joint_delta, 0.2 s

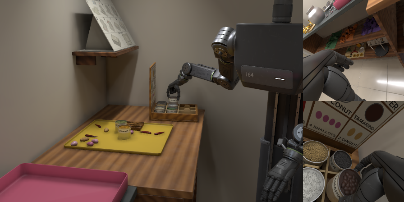R joints -49 19 96 72 58 -60 -17, -142 -722 90, 1 0 -100, 22 -98 0, 34, tips 12 7 105, 12 70 105, 5 38 53, -9 36 47, -18 35 43. L joints -7 53 -58 135 -16 -67 68, 267 149 4, 0 0 -100, -98 18 0, 81, tips 13 10 103, 18 -89 104, 3 -90 105, -11 -90 102, -24 -88 86. Torso joints 832. Base. Camera 1141 583 521, -63 -74 -24, -76 65 0

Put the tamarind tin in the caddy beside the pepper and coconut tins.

R511500492482498517487485t501517498i501484498m500500501r500500500l500500500 B500500500
